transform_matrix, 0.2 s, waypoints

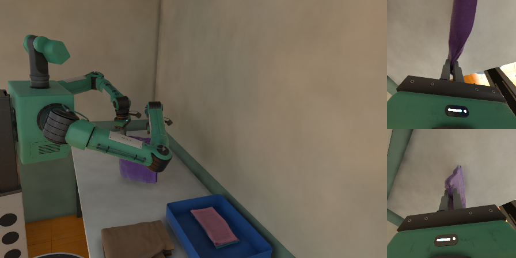R 604 -69 291, 14 13 -98, -73 -66 -19, 9. L 479 70 291, 13 12 -98, -74 -64 -18, 8. Base. Camera -173 -1333 889, 61 73 -32, 79 -61 11
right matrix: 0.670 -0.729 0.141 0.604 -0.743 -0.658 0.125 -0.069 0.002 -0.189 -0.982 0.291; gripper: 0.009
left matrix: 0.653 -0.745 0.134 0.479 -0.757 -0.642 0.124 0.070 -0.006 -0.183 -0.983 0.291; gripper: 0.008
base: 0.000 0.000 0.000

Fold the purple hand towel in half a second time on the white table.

right matrix: 0.669 -0.731 0.133 0.599 -0.743 -0.657 0.123 -0.074 -0.002 -0.181 -0.983 0.299; gripper: 0.004
left matrix: 0.649 -0.750 0.124 0.474 -0.760 -0.638 0.120 0.065 -0.011 -0.172 -0.985 0.299; gripper: 0.005
